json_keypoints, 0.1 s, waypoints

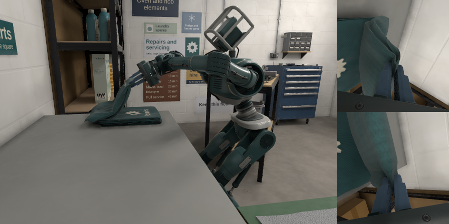R 596 -97 1012, 85 20 -48, 49 1 87, 7. L 595 118 1011, 86 -18 -48, 49 0 87, 7. Base. Camera 610 1264 1153, -16 -96 -24, -99 17 0
{"right": {"points": [494.2, -120.9, 1070.4, 589.8, -96.9, 1000.7, 603.0, -96.5, 1024.2]}, "left": {"points": [492.1, 139.4, 1069.0, 601.5, 118.0, 1022.7, 588.5, 118.1, 999.4]}, "base": [0.0, 0.0, 0.000]}

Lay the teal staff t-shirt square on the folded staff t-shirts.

{"right": {"points": [467.8, -122.3, 1044.0, 566.1, -98.1, 978.8, 575.7, -97.9, 996.6]}, "left": {"points": [466.3, 138.7, 1043.2, 574.5, 117.4, 995.0, 564.8, 117.3, 977.3]}, "base": [0.0, -0.3, 0.000]}
